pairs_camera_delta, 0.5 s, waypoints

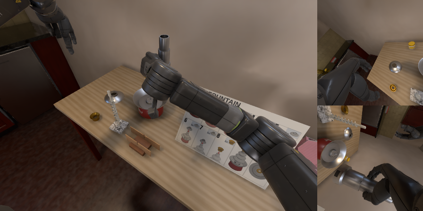R 14 -133 527, 51 -28 82, -84 -36 40, 40, tips 15 18 124, 23 73 125, 7 73 125, -10 43 56, -22 42 51. L -324 -224 533, -2 71 71, 36 67 -66, 70, tips 15 -4 124, 24 -89 126, 6 -89 126, -10 -40 66, -21 -39 60. Base. Head 11 45. Camera 661, 0 -71 -71

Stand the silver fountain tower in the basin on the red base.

R: position x=+0 y=+0 z=+0 rotation rx=+0.0 ry=+0.0 rz=+0.0 grip=-15 thumb thumb_x=+2 thumb_y=+36 thumb_z=-11 index index_x=-2 index_y=-18 index_z=-5 middle middle_x=-1 middle_y=-17 middle_z=-6 ring ring_x=+0 ring_y=+0 ring_z=+0 little little_x=+0 little_y=+0 little_z=+0 | L: position x=+0 y=+0 z=+0 grip=+1 thumb thumb_x=+0 thumb_y=+1 thumb_z=+0 index index_x=+0 index_y=-1 index_z=+0 middle middle_x=+0 middle_y=+0 middle_z=+0 ring ring_x=+0 ring_y=+0 ring_z=+0 little little_x=+0 little_y=+0 little_z=+0 | base forward=+71 left=+81 turn_left=-2.2
